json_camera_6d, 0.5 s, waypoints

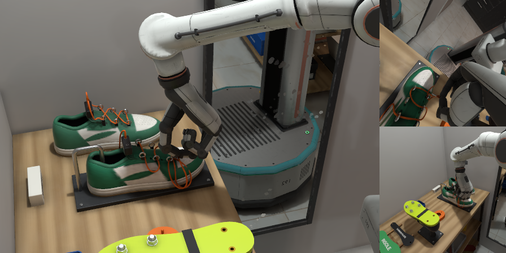R -27 72 1217, -34 87 35, 91 22 34, 0, tips 23 57 155, 27 74 157, 10 62 98, -14 59 87, -31 57 79. Base. Camera 918, 0 -78 -62
{"arm": {"position": [-0.027, 0.072, 1.217], "rotation": [-0.220, -0.437, 0.872, 0.912, 0.224, 0.343], "gripper": 0.000, "thumb": [0.023, 0.057, 0.155], "index": [0.027, 0.074, 0.157], "middle": [0.010, 0.062, 0.098], "ring": [-0.014, 0.059, 0.087], "little": [-0.031, 0.057, 0.079]}, "base": [0.000, 0.000, 0.000]}

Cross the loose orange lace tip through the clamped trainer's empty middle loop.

{"arm": {"position": [-0.077, 0.067, 1.246], "rotation": [-0.248, -0.440, 0.863, 0.909, 0.202, 0.364], "gripper": 0.000, "thumb": [0.026, 0.068, 0.150], "index": [0.029, 0.065, 0.152], "middle": [0.009, 0.062, 0.096], "ring": [-0.014, 0.059, 0.086], "little": [-0.030, 0.057, 0.078]}, "base": [0.000, 0.000, 0.000]}
